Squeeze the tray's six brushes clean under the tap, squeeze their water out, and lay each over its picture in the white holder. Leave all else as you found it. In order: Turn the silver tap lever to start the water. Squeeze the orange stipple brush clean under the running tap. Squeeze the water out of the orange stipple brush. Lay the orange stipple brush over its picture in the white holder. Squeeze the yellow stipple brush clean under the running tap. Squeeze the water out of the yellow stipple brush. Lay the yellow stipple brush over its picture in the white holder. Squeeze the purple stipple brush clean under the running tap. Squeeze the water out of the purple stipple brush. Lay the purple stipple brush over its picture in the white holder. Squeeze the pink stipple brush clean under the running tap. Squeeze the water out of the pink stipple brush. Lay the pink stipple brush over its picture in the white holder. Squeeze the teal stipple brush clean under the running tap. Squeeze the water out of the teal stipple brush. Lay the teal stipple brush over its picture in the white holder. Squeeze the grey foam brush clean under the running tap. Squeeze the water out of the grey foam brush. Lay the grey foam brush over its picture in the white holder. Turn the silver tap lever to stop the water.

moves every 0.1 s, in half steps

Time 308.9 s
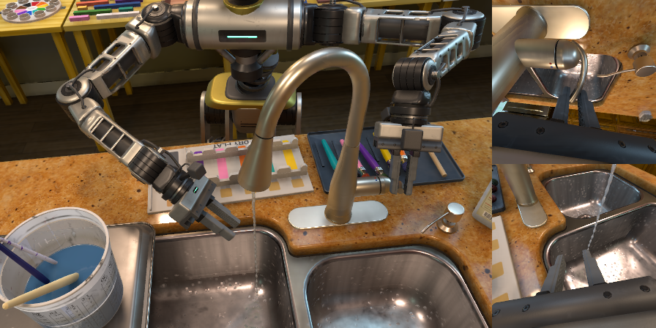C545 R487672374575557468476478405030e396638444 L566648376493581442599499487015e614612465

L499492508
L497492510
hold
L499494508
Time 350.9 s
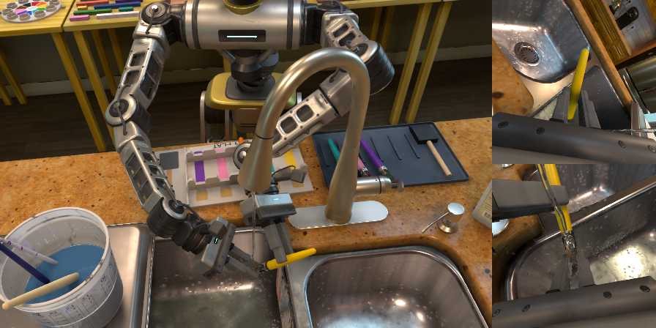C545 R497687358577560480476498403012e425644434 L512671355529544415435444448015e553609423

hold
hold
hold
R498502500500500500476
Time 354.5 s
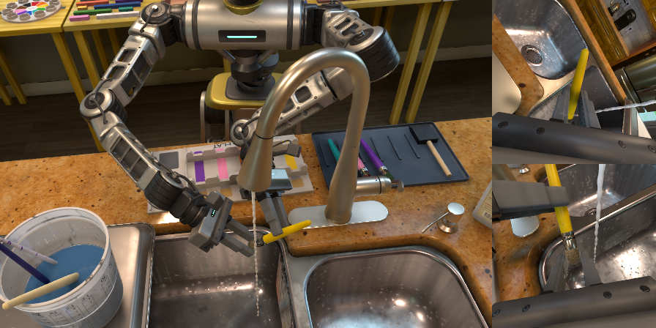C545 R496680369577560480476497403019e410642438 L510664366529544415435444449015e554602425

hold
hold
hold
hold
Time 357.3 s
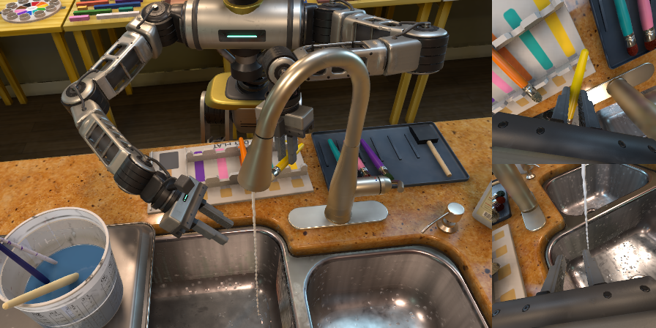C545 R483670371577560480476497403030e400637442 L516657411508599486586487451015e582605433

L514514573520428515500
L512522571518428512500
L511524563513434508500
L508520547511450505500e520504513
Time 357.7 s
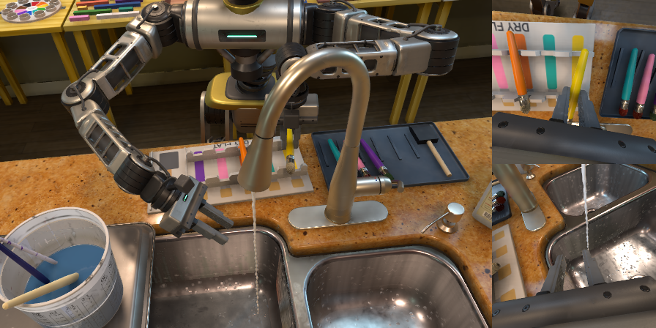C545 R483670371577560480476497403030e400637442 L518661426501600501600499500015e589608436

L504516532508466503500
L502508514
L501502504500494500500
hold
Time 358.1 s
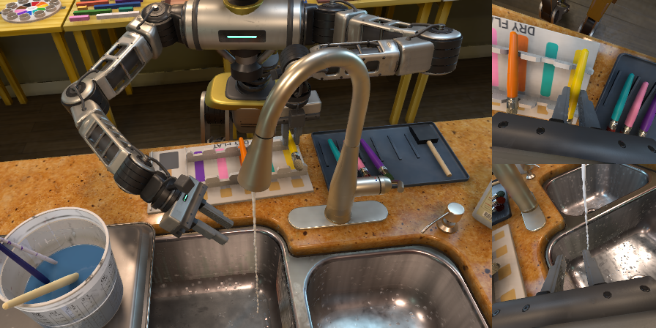C545 R483670371577560480476497403030e400637441 L519663430499600504599500516015e591609437

hold
L500516500
L500532500
L500534500
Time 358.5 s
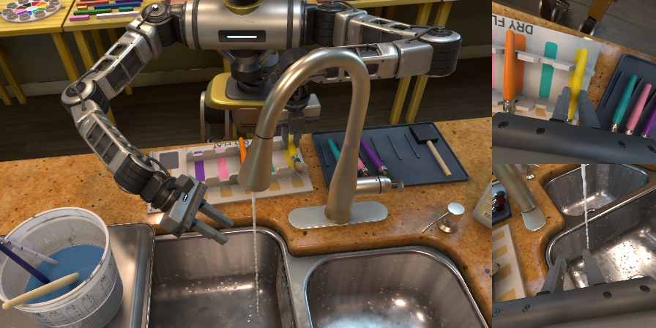C545 R483670371577560480476497403030e400637442 L519666430500600504599500516015e591610437

L500526500500500500512
L500514500
hold
hold
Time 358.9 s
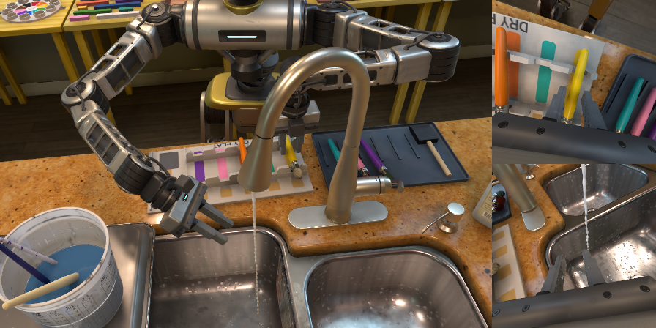C545 R483670371577560480476497403030e400637442 L519670430500600504599500516027e591612437

hold
hold
hold
L500472498
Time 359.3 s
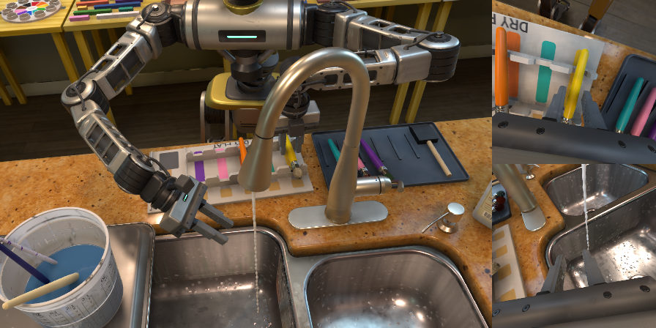C545 R483670371577560480476497403030e400637442 L519670430500600504599500516027e591612437

L508446497500500500507
L542446496500498500500
L582462497498496500500
L609482497498494500500
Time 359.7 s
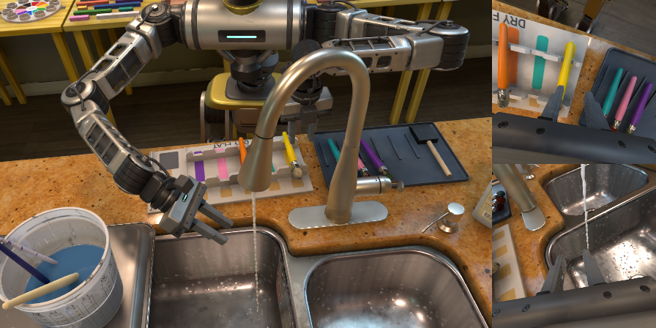C545 R483670371577560480476497403030e400637442 L528660430499600503598500517034e599609444

L619498496498494498500e586518595
L621506498498494498500
L619508498496494499500
L613516499
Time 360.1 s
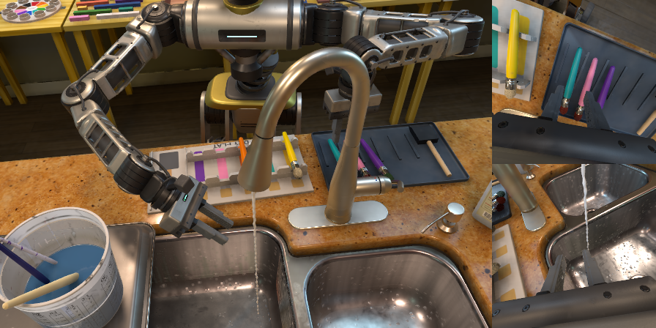C545 R483670371577560480476497403030e400637442 L553660429499600501598501522034e615615466

L600524497498496498500
L574530498
L548530498
L524520499
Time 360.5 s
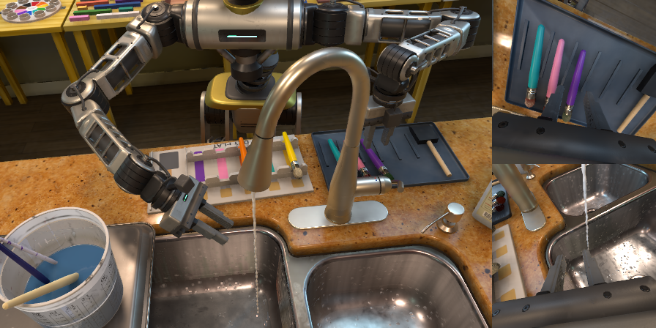C545 R483670371577560480476497403030e400637442 L570666429500600500597500524034e620620480

hold
hold
hold
hold
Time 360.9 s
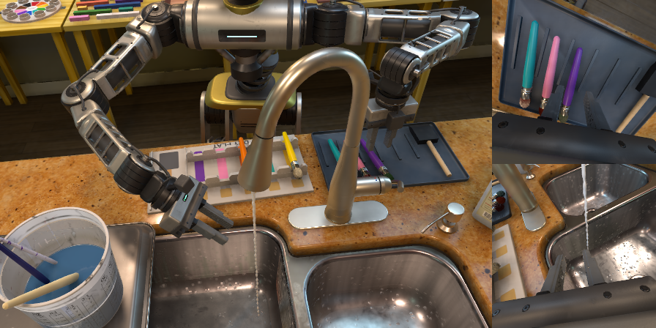C545 R483670371577560480476497403030e400637442 L571667429500600500597500524034e620620481

L500520500
L500538500
L500542500
L500532500
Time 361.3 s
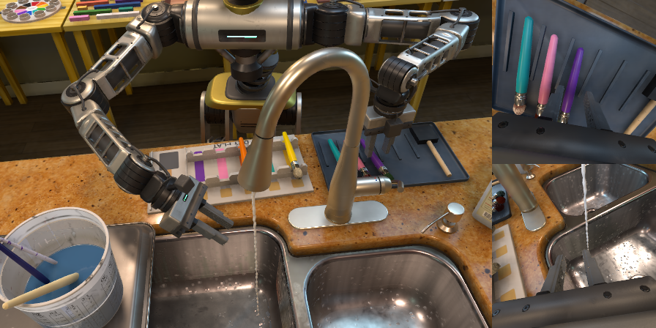C545 R483670371577560480476497403030e400637442 L571673429500600500597500524034e621621482

L500518500
L498508500
hold
L500500500
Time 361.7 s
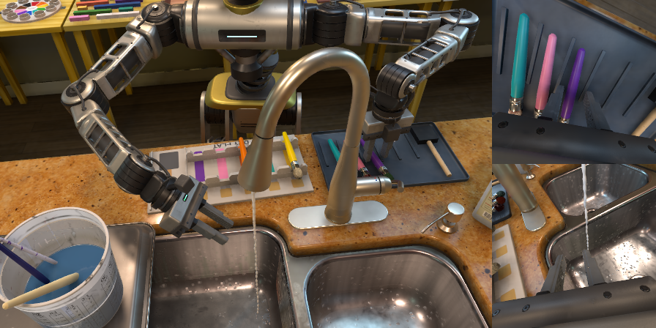C545 R483670371577560480476497403030e400637442 L571675429500600500597500524034e621621482

L500500500500500500466
hold
L500500500
hold
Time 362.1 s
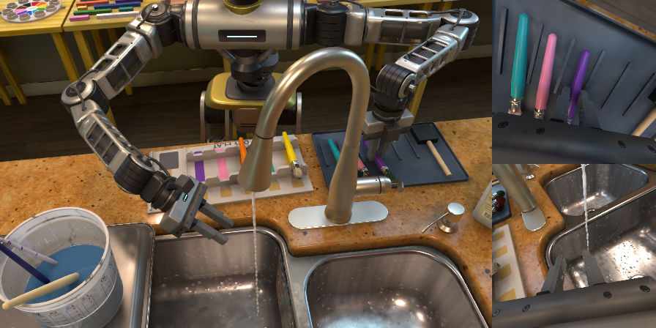C545 R483670371577560480476497403030e400637442 L571675429500600500597500524015e621621482

hold
hold
hold
R500500500498500500500 L500466500
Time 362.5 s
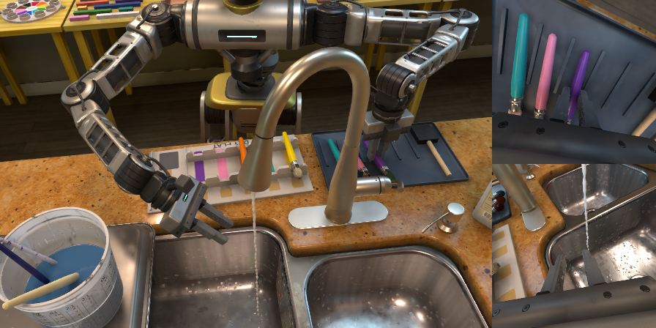C545 R483670371577560480476497403030e400637442 L571675429500600500597500524015e621621482

R500498500496498501500 L492434497500506498500
R500496502494498501500 L454426488495532495500
R500496502494498501500 L414438479493558491500e470462409
R498498500492498501500 L392454476490574487500
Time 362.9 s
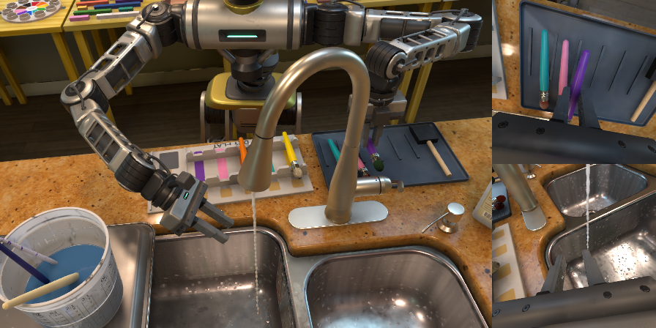C545 R484669371577560478478494403030e399637442 L562662427503600497600497501015e617617471

R498496500492498501500 L388468475488578484500
R500496502492498501500 L387474473485578480500
R500496502492498501500 L389476469485576476500
R500498502494498501500 L394476464484574472500e394456405
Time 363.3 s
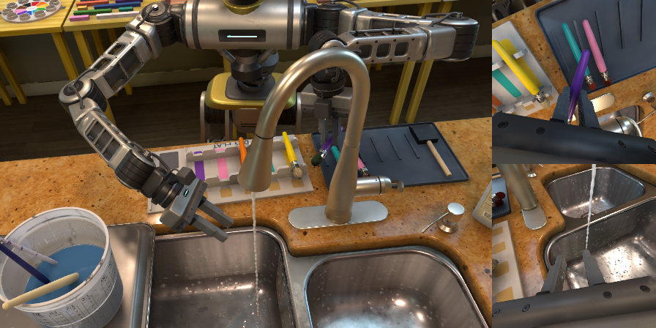C545 R483668371577559476479487403030e398637443 L538655420513598482583479448015e601608446

R500498500494500501500 L403480457484574468500e393458424
R500498500496500501500 L421488440481572464500e401468443
R500498502496498501500 L437496424480568460500
L455504407481562452500
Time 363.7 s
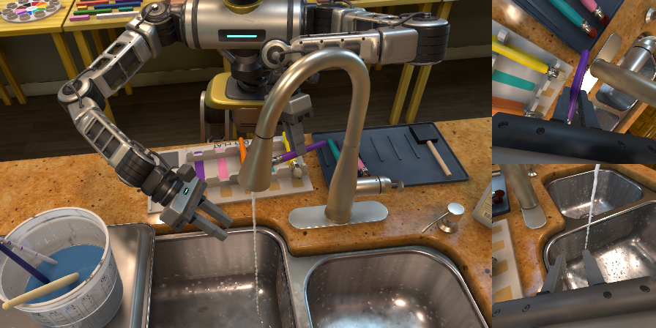C545 R483668371577559474480484403030e397637443 L520652408524589460537454419015e579600432

R500500500 L466508396481558446500
L473510393480554440500e425488480
L475510392480550438500e423490484
L477518392480544440500e427502486
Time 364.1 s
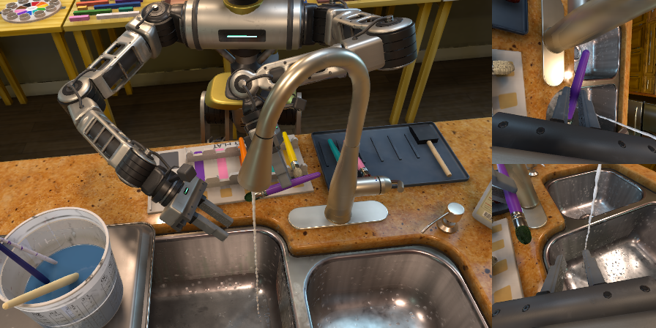C545 R483668371577558474480484403030e397637443 L513654386538568437479440423015e562598427

R502502500 L482532395481538448500e438516486
R514512496 L495542420488524467500
R529522494 L505542449
R545532492 L509530475
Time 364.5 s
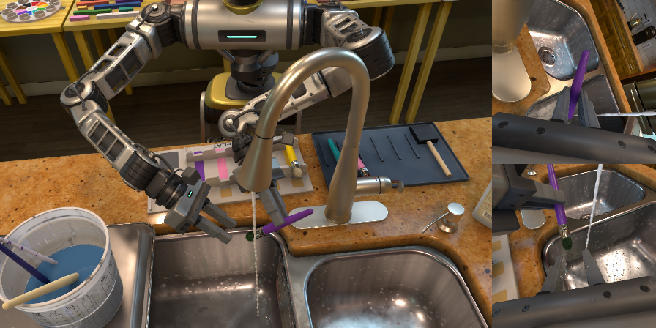C545 R486670371577558474480484403030e400638442 L511662368541552425451443434015e553603425

R551538489
R543532490
R529524494500502500470
R514512496
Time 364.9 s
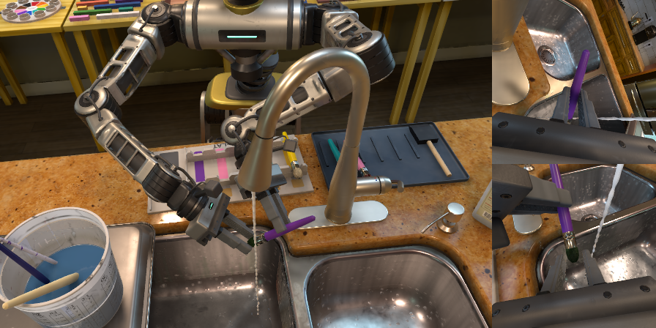C545 R495677369577558474480484403025e407642439 L511663367540552425451442434015e553604424

R504504499500500500500
hold
hold
hold
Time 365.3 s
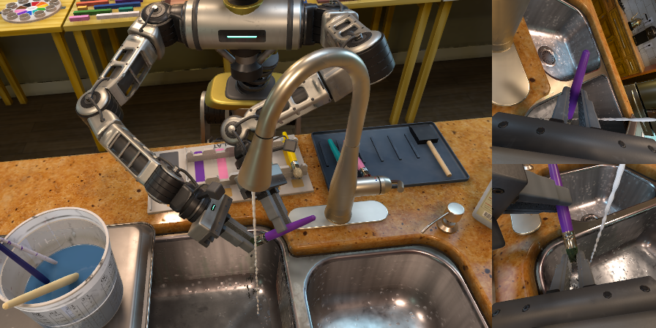C545 R496678369577558474480484403012e408642439 L512663367541552425451443434015e553604424

hold
R501504496 L499504496
R505522477 L503522477
R508540457 L506540457
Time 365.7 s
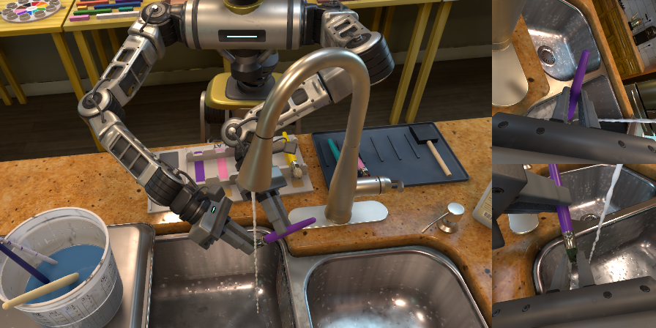C545 R496679367577558474480484403012e410643438 L512665366541552425451442434015e553605424

R507548451 L507548451
R507540459500500500512 L505540459
R505524477 L503522477
L501508492
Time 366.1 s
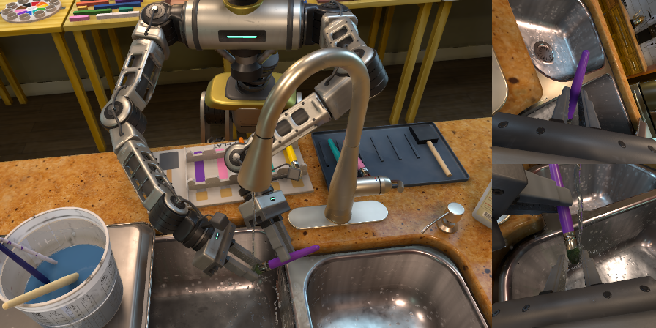C545 R498688359577558475480484403024e422647436 L513673357540552425451443434015e551612423

hold
hold
hold
hold
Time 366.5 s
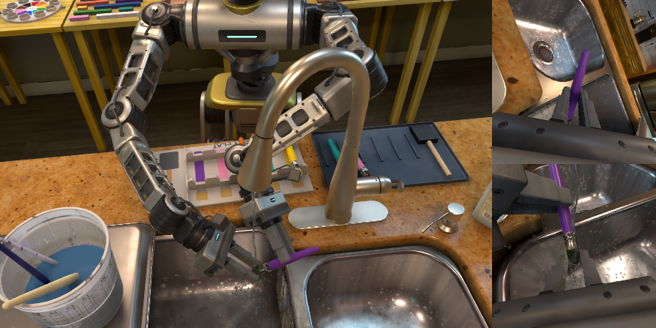C545 R497688358577558475480484403024e422647436 L513673357540552425451442434015e551612423

R500500498500500500476
hold
hold
hold
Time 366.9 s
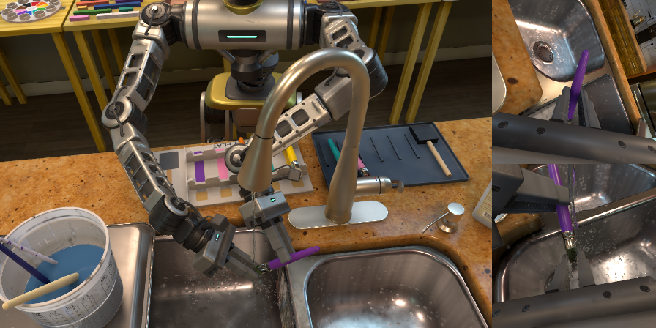C545 R497688358577559474480484403012e422647436 L513673357541552425451442434015e551612423

R500498502500500500512
hold
hold
hold
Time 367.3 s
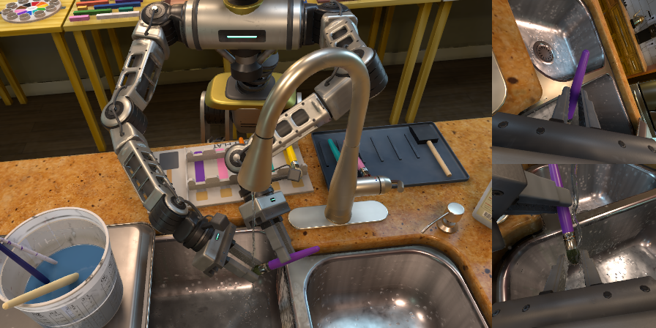C545 R497688358577558474480484403024e422647436 L513673357540552425451442434015e551612423

R500500498500500500476
hold
R500500500
hold
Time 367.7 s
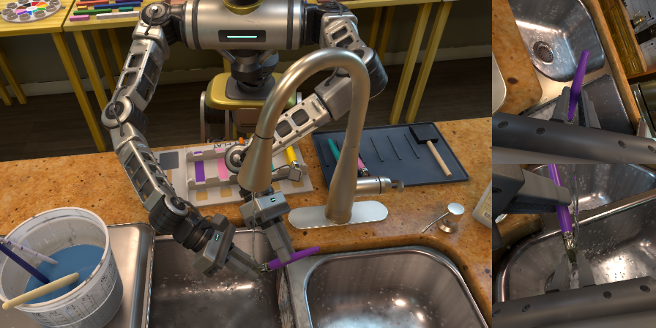C545 R497688358577559474480484403012e422647436 L513673357541552425451442434015e551612423

R500500502500500500512
hold
hold
hold
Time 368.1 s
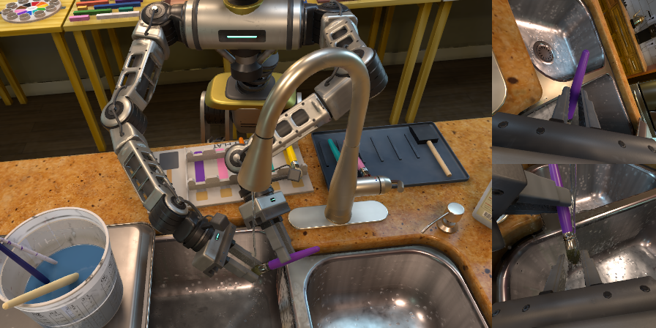C545 R497688358577559474480484403024e422647436 L513673357540552425451442434015e551612423

R500500498500500500476
hold
hold
hold
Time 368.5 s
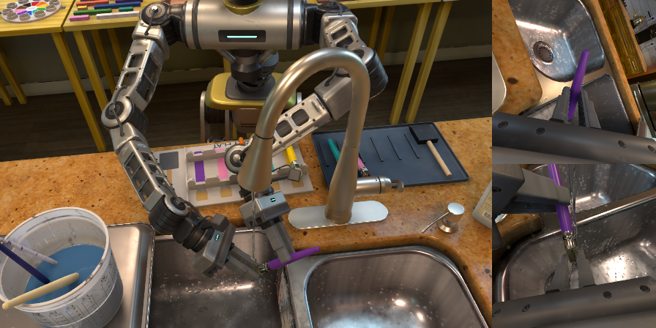C545 R497688358577559474480484403012e422647436 L513673357541552425451442434015e551612423

R500500500500500500512
hold
hold
hold
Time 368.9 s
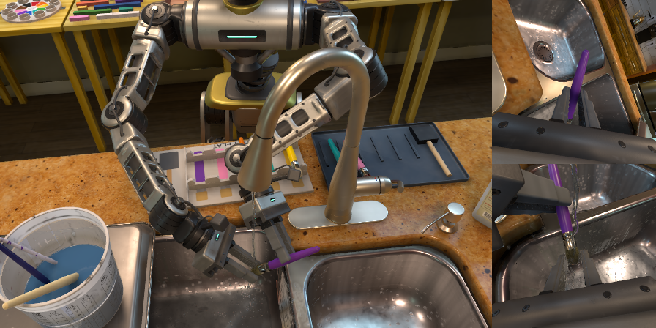C545 R497688358577559474480484403024e422647436 L513673357540552425451442434015e551612423

R500500500500500500476
hold
hold
hold
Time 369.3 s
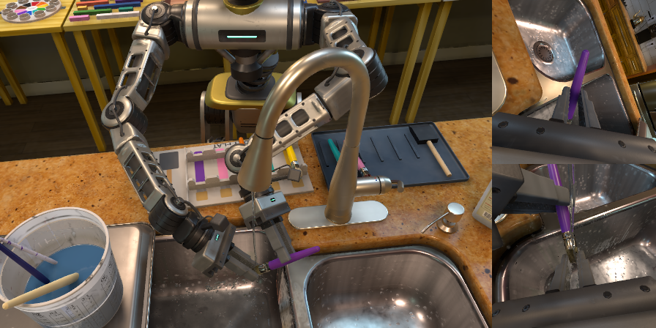C545 R497688358577559474480484403012e422647436 L513673357540552425451442434015e551612423

R500500502500500500511
hold
hold
hold
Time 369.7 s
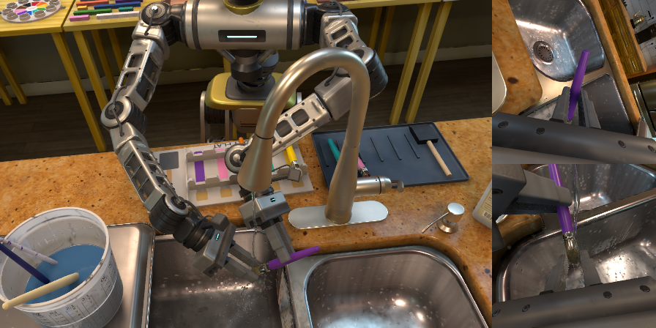C545 R497688358577559474480484403023e422647436 L513673357540552425451442434015e551612423

R500500498500500500477
hold
hold
hold
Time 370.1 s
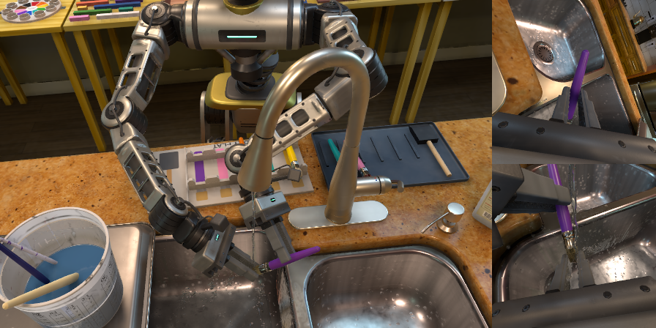C545 R497688358577559474480484403012e422647436 L513673357541552425451443434015e551612423

R500498502500500500512
hold
hold
hold
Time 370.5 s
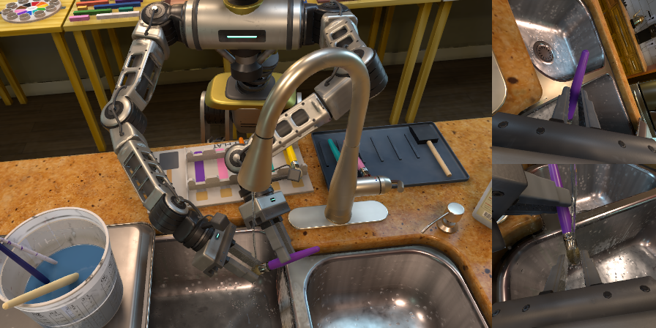C545 R497688358577559474480484403024e421646436 L513673357540552425451442434015e551612423

R500502498500500500476
hold
hold
hold
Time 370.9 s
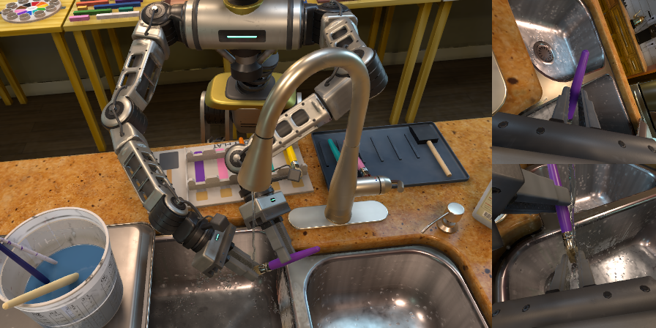C545 R497688358577559474480484403012e422647436 L513673357541552425451443434015e551612423

R500500502500500500512
hold
hold
hold
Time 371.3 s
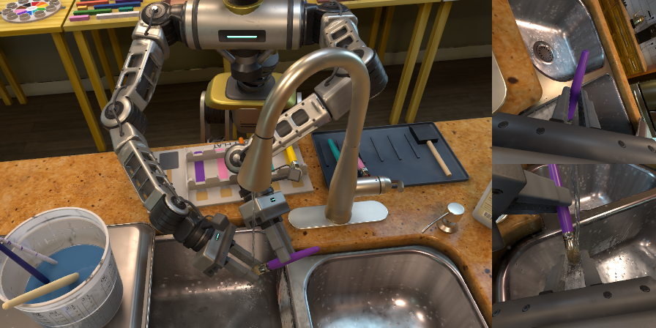C545 R497688358577559474480484403024e421647436 L513673357540552425451442434015e551612423

R500500500500500500476
hold
hold
hold
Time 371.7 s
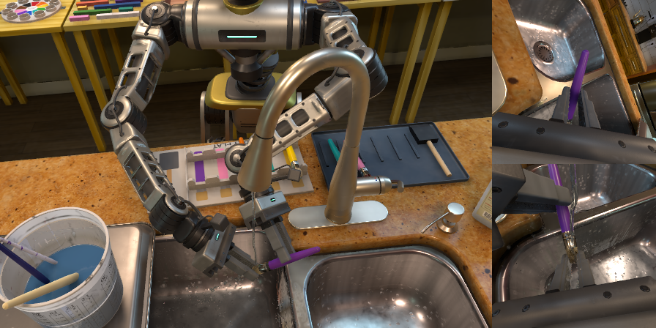C545 R497688358577559474479484403012e421647436 L513673357540552425451443434015e551612423

R500498500500498500512
hold
hold
hold
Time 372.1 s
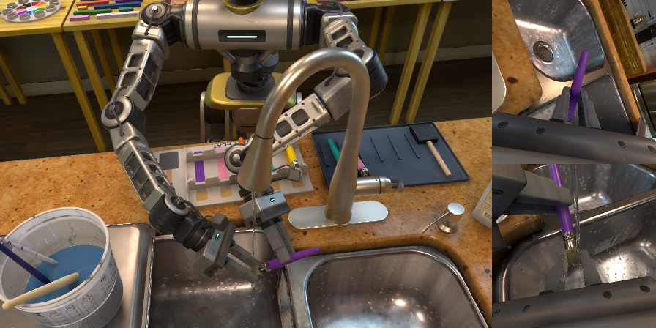C545 R497688358577559474480484403024e422646436 L513673357540552425451442434015e551612423

R500500500500500500476
hold
hold
hold
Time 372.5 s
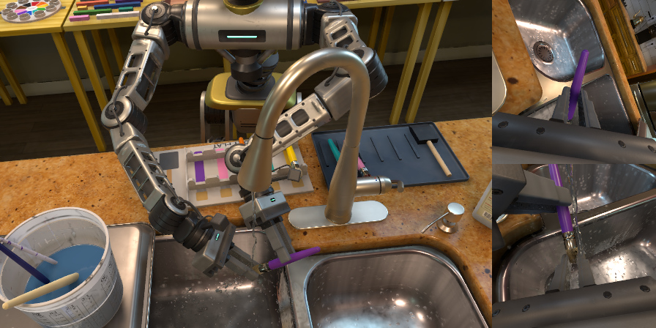C545 R497688358577559474480484403013e422646436 L513673357541552425451442434015e551612423

R500500500500500500511
hold
hold
hold
